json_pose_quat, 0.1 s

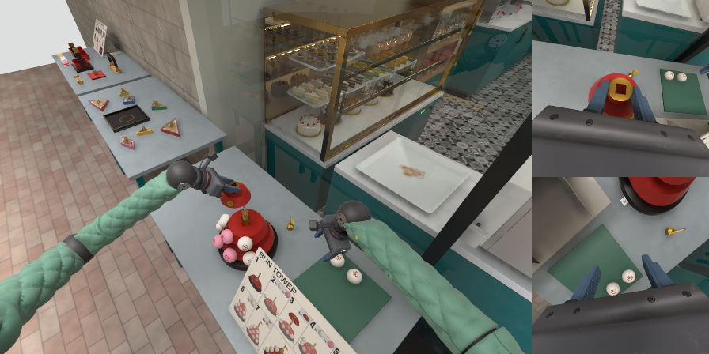R 807 -155 230, 0 29 -96, 70 68 21, 72. L 811 203 324, 69 -33 -64, -43 -90 0, 39. Base. Camera 313 -254 998, 61 39 -69, 53 -85 -1
{"right": {"position": [0.807, -0.155, 0.230], "rotation": [0.057, -0.377, -0.914, -0.137], "gripper": 0.072}, "left": {"position": [0.811, 0.203, 0.324], "rotation": [0.092, 0.885, -0.200, 0.411], "gripper": 0.039}, "base": [0.000, 0.000, 0.000]}

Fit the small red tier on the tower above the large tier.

{"left": {"position": [0.801, 0.170, 0.323], "rotation": [0.085, 0.888, -0.185, 0.412], "gripper": 0.000}}
